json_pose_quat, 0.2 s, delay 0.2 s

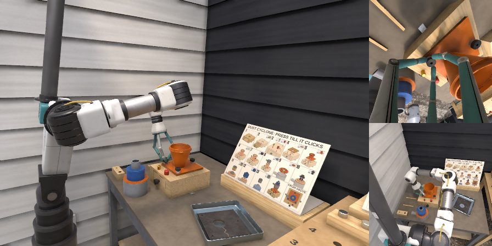R 536 26 124, 9 -29 -95, 29 -91 30, 25, tips 0 -17 197, 20 -1 197, -10 16 199. Base. Camera -25 -962 579, 55 81 -22, 83 -56 4
{"arm": {"position": [0.536, 0.026, 0.124], "rotation": [0.153, 0.976, 0.151, 0.022], "gripper": 0.025, "thumb": [0.000, -0.017, 0.197], "index": [0.020, -0.001, 0.197], "middle": [-0.010, 0.016, 0.199]}, "base": [0.000, 0.000, 0.000]}

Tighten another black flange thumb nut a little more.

{"arm": {"position": [0.534, 0.031, 0.141], "rotation": [0.156, 0.976, 0.151, 0.024], "gripper": 0.046, "thumb": [0.000, -0.033, 0.198], "index": [0.029, 0.012, 0.198], "middle": [-0.026, 0.020, 0.199]}}
